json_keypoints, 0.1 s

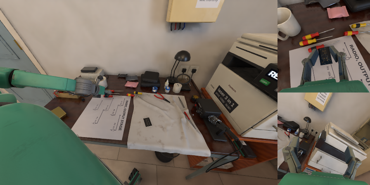R 459 -327 437, 84 54 -7, 53 -79 31, 116. L 394 547 91, 66 21 -72, 42 -90 13, 35. Base. Head 36 40. Camera 109 51 530, 62 45 -64, 59 -81 0
{"right": {"points": [357.7, -391.2, 446.0, 422.5, -273.2, 416.2, 494.6, -380.4, 458.8]}, "left": {"points": [314.5, 521.8, 177.4, 405.5, 521.9, 94.5, 382.6, 571.2, 87.6]}, "base": [0.0, 0.0, 0.000], "head": [0.629, 0.699]}

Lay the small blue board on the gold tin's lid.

{"right": {"points": [357.8, -391.3, 446.1, 422.7, -273.3, 416.4, 494.7, -380.5, 458.8]}, "left": {"points": [277.4, 554.4, 179.3, 362.4, 569.4, 92.3, 335.1, 610.5, 87.0]}, "base": [0.1, 0.2, 0.000], "head": [0.627, 0.699]}
